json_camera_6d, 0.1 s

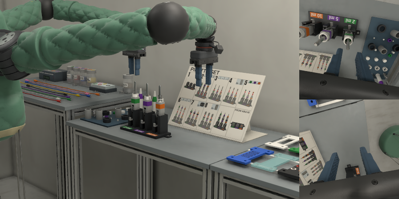R 203 -65 1862, 0 98 21, -71 15 -69, 46. L -68 -122 2207, 0 98 21, -65 -16 74, 29. Camera 591, 0 -98 -20
{"right": {"position": [0.203, -0.065, 1.862], "rotation": [0.703, 0.149, -0.695, -0.711, 0.146, -0.688], "gripper": 0.046}, "left": {"position": [-0.068, -0.122, 2.207], "rotation": [-0.760, 0.138, -0.635, -0.650, -0.156, 0.744], "gripper": 0.029}}

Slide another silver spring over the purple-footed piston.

{"right": {"position": [0.203, -0.065, 1.861], "rotation": [0.703, 0.149, -0.695, -0.711, 0.146, -0.688], "gripper": 0.046}, "left": {"position": [-0.107, -0.117, 2.247], "rotation": [-0.760, 0.135, -0.636, -0.650, -0.159, 0.743], "gripper": 0.029}}
